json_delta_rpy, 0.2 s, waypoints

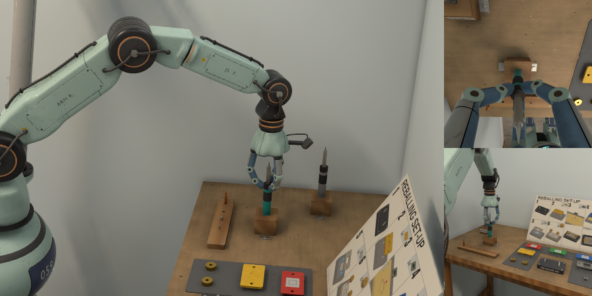R 551 225 931, 0 0 -100, -45 -89 0, 15, tips 0 -15 145, 14 6 146, -13 9 146. Base. Camera 653 -1252 1696, -14 90 -41, 99 16 2

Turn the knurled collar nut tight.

{"arm": {"position": {"x": -0.7, "y": 0.4, "z": 0.9}, "rotation": {"roll": 0.0, "pitch": 0.0, "yaw": -0.4}, "grip": 0.00, "thumb": {"thumb_x": 1.0, "thumb_y": 15.0, "thumb_z": -8.0}, "index": {"index_x": -27.0, "index_y": -1.0, "index_z": -14.0}, "middle": {"middle_x": 14.9, "middle_y": -21.6, "middle_z": -14.0}}}
